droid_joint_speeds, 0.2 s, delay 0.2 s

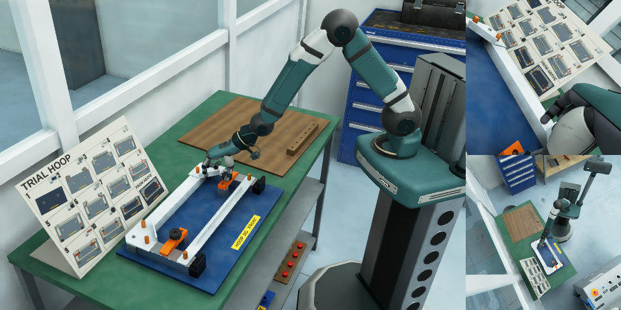R joints 21 33 120 -19 0, 583 -183 906, 14 -5 -99, 92 -36 15, 34, tips 21 11 125, 15 77 125, 6 44 74. Torso joints 647. Base. Camera 897 925 1746, -27 -79 -55, -95 32 1

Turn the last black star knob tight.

[0.04, 0.00, -0.03, 0.06, 0.02, 0.78, -0.001, 0.006, 0.000, 0.000, 0.000, 0.000, 0.000, 0.000, 0.000, 0.000, 0.000, 0.000, 0.00]
